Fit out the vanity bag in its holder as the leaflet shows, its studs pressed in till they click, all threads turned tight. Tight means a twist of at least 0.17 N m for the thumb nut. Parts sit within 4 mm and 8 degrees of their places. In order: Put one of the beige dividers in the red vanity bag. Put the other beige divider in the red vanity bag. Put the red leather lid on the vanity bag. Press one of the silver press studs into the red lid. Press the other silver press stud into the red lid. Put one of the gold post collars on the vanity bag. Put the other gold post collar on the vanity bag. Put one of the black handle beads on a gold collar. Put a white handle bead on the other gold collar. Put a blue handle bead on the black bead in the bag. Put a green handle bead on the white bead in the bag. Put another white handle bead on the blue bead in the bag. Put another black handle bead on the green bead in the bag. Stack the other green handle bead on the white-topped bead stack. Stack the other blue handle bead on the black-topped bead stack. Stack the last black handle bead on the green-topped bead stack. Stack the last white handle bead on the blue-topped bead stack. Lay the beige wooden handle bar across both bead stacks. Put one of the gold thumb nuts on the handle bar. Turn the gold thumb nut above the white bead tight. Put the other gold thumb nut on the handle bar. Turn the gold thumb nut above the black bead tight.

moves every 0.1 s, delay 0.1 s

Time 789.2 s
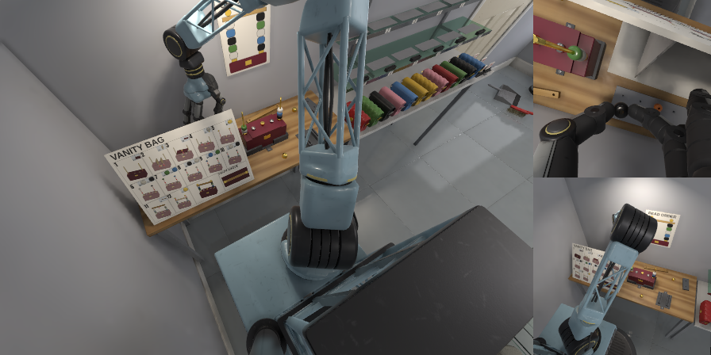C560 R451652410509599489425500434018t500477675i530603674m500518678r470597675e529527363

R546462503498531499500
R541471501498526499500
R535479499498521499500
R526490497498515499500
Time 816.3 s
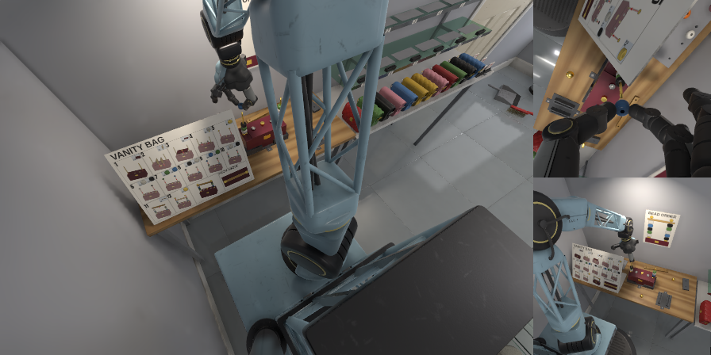C560 R478636409505598517414495551016t500480676i530595676m500519678r470595676e506503307

hold
hold
R500504500501501500500
R500508500
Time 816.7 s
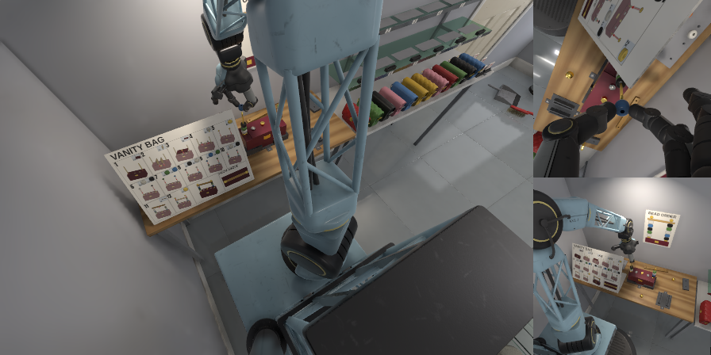C560 R478637409505598517414496551016t500480676i530595676m500519678r470595676e505503307

R500509500
R500508500
R500506500
R500506500
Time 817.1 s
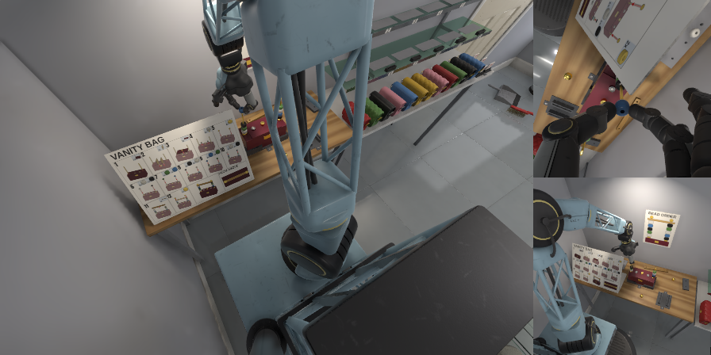C560 R478640409505598517414495552016t500480676i530595676m500519678r470595676e504504308

hold
hold
hold
R500513500
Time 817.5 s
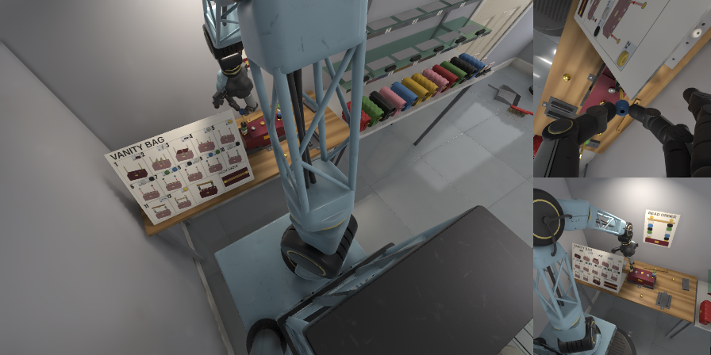C560 R478642409505598517414495551016t500480676i530595676m500519678r470595676e503504309

R500527500
R500532500e480509513
R500525500
R500513500
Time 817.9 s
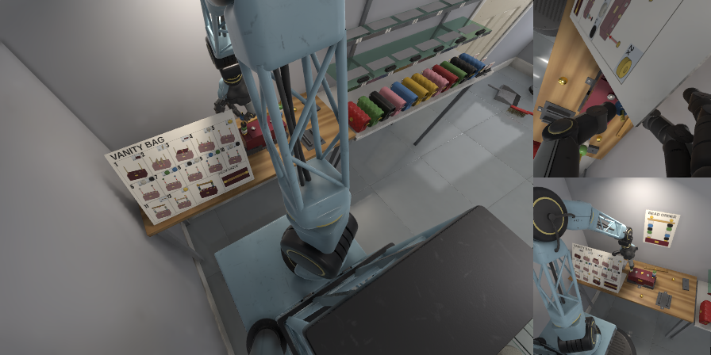C560 R478652409505598517414496552016t500480676i530595676m500519678r470595676e496507314

R501505500
hold
hold
R500499500t500511496m500483494
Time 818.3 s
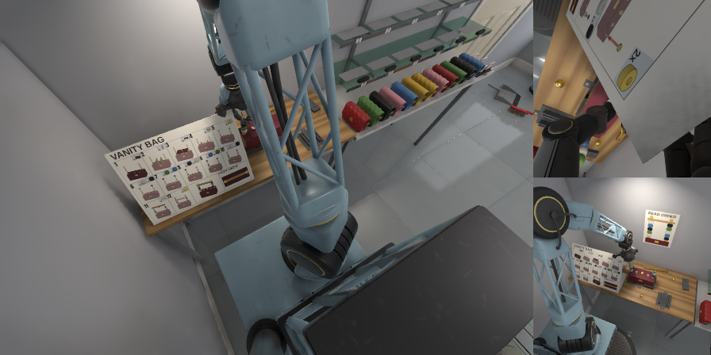C560 R478654409505598517414495551016t500480676i530595676m500519678r470595676e496508315

Rt500504499m500494498
R500498500t500499500m500501500
hold
R500498500t500499500
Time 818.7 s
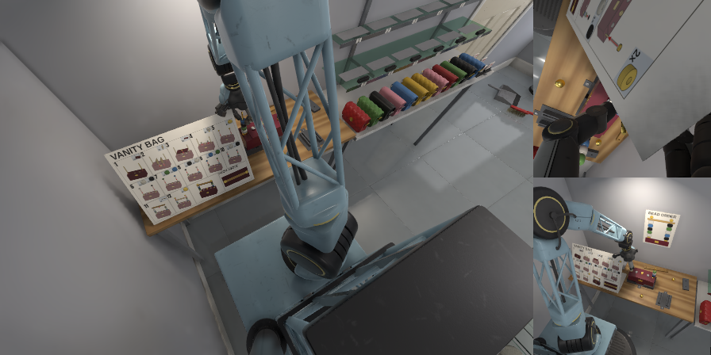C560 R478654409505598517414495551019t500479676i530595676m500521678r470595676e496507315

R500497500t500499500m500500499
R500491500t500497500m500502500
R499486498499499500500t500492500i500510495m500507500r500510495
R497484495499496500500i500519489r500517491
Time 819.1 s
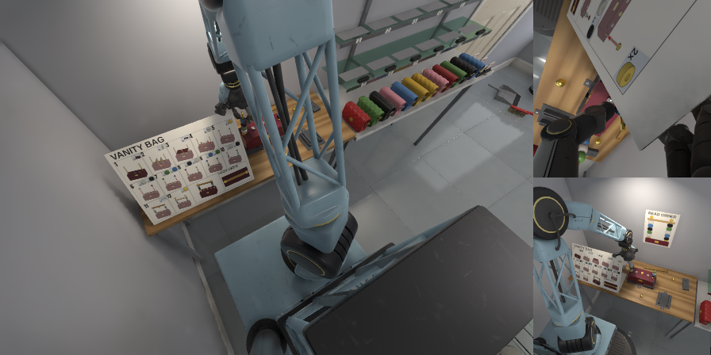C560 R478652409505598517414495552022t500477676i530595676m500522678r470595676e497507313

R493485492498493500500i500520488m500504500r500517490
R486489488497487499500t500498500i500519487r500516489
R479492488495481499500i500513491r500514489
R473496495494476499500i500508494r500511492
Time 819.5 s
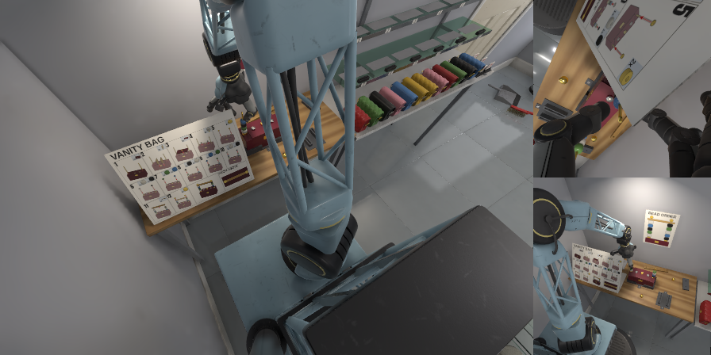C560 R475646406504599515409497542034t500470676i530615664m500528678r470612666e501505310

R469500504494474499500i500504496r500507495
R464505509495472499500r500503497
R458508509496470499500i500504496r500501499
R450510503497469498500i500505496
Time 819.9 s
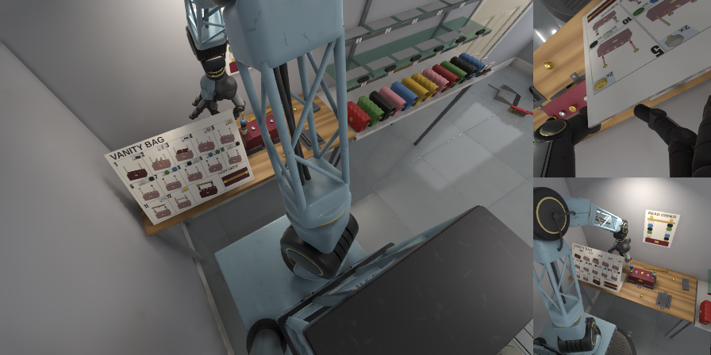C560 R460646406501600508400501500034t500470676i530620661m500528678r470623659e495508317

R443512496498469498500e472513513
R439514490499469499500i500505496r500504496
R438514488499468499500i500502498
R439514487499469499500
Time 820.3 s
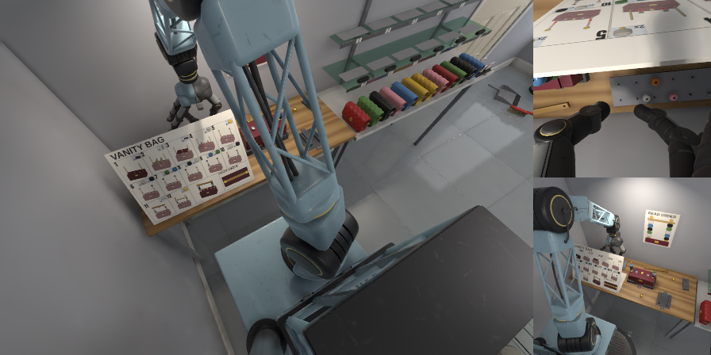C560 R436651404501600505410504456034t500470676i530625657m500528678r470622659e484514323

R438514486499469499500r500504496
R440515485500469499500
R441517484500470499500e472519507
R443521481501470500500e471519505
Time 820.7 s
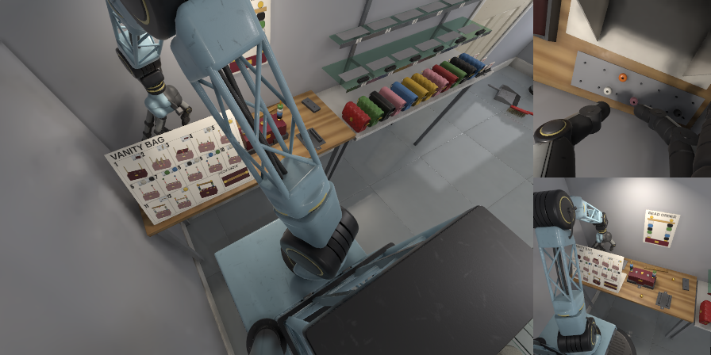C560 R410658398502600505440505420034t500470676i530623659m500528678r470622660e472522327

R445524478501470500500e473519505
R449525477502470500500e475519505
R453526478502471500500e476520504
R460525481501474500500e478519504
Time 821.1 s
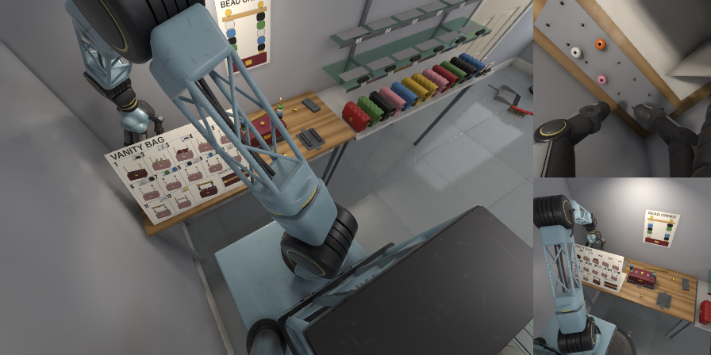C560 R387668389501600507480507402034t500470676i530623659m500528678r470622660e460531329

R467522486501479501500
R476518493501486501500
R484515497501491500500
R491514499500495500500
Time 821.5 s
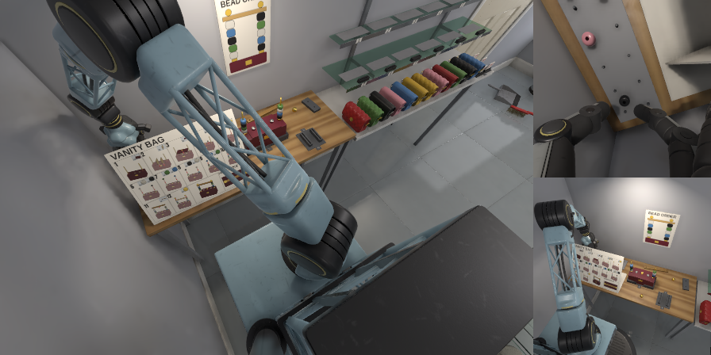C560 R374677384499600509507509401034t500470676i530623659m500528678r470622660e453538332

R494512499500497501500
R497512500
R499511500
R500507500500500500500
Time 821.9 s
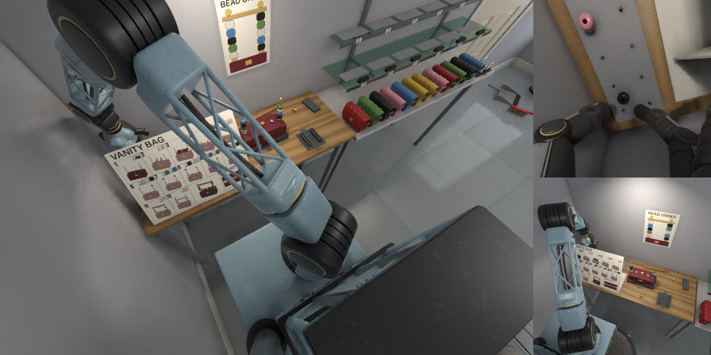C560 R372682384499600509511509401034t500470676i530623659m500528678r470622660e451541333

hold
R500500500
hold
R500501500
R501508501
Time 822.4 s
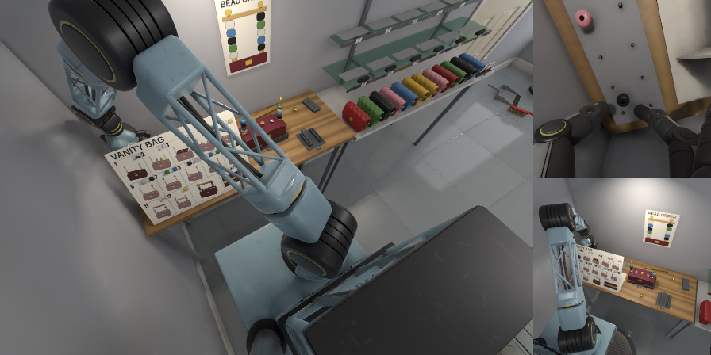C560 R372683384499600509511509401034t500470676i530623659m500528678r470622660e450541333

R501516501
R500519501
R500515500
R500508500
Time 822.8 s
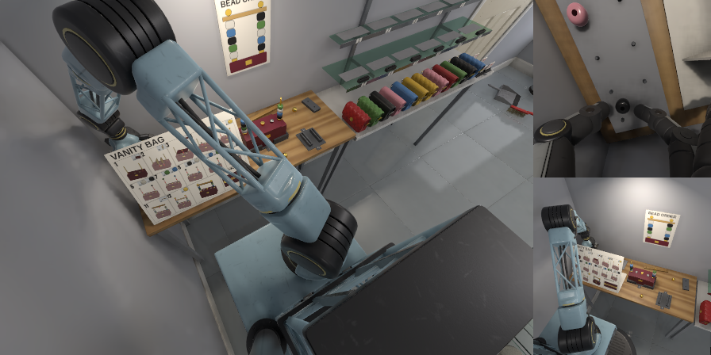C560 R372689384499600509511509401034t500470676i530623659m500528678r470622660e449544335

hold
R500500500
hold
Rt500502500i500502498m500498500r500503497
Rt500506500m500495500
Rm500495500
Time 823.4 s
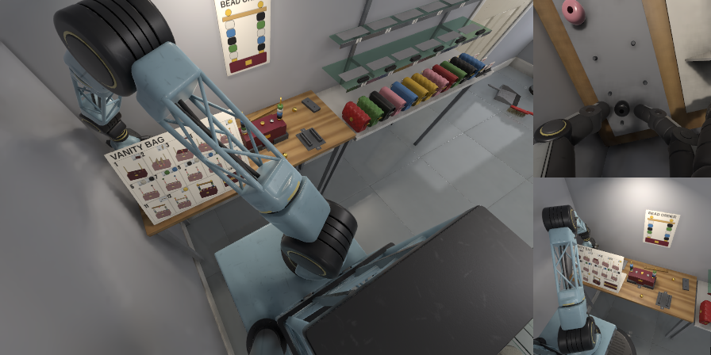C560 R372691384499600509511509401033t500471676i530622659m500527678r470622660e448545335

Rt500505500m500495500
Rt500505500m500495500
Rt500505500m500495500
Rt500505500m500495500
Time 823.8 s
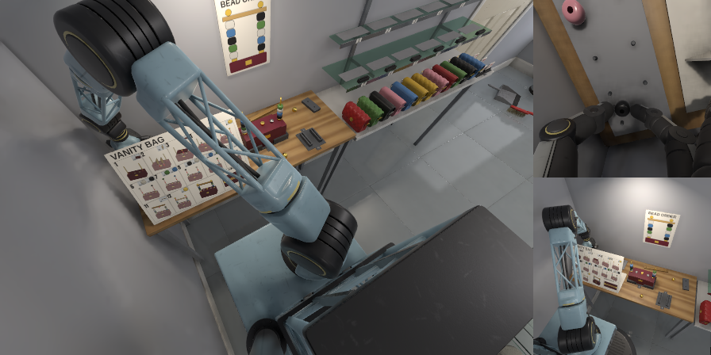C560 R372691384499600509511509401021t500477676i530622660m500521678r470621660e448545335

Rt500503499i500502498m500495498r500503497
Rt500508496i500499501m500486494r500500499
Rt500513494i500495504m500479490r500496503
R500499500t500514494i500492506m500478491r500494505
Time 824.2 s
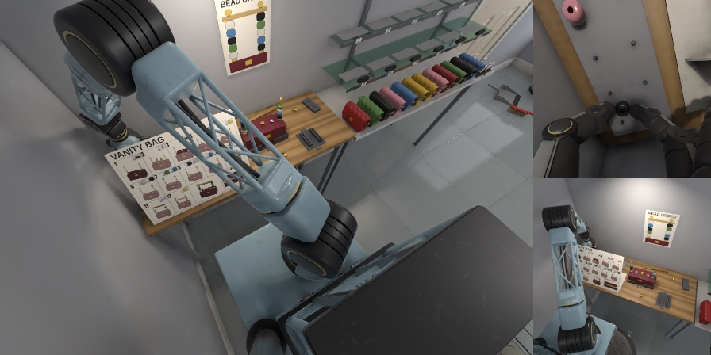C560 R372691384499600509511509401018t500478676i530621661m500519678r470619662e448545335

R500493500i500491507r500494504
R501486500t500514495i500492506r500496503
R503483500i500492505r500496502
R505484501500501500500i500495503r500494504
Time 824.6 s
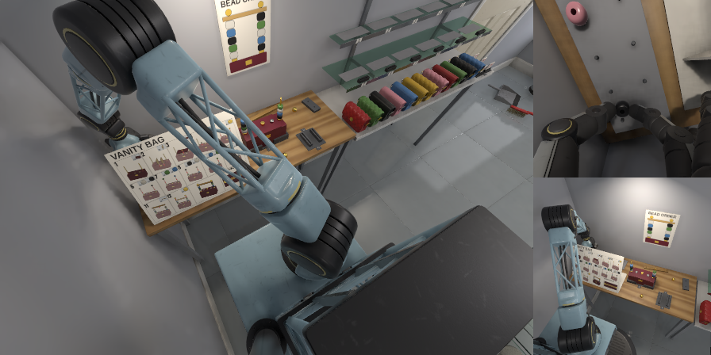C560 R372687384499600509511509401017t500479675i530611668m500519678r470611668e450543334

R508482501500504501500t500513495i500496502r500496503
R513479503500507501500i500494503m500478491r500494503e512484490
R522471508500511502500r500497501
R530465514500515502500i500494503r500499500
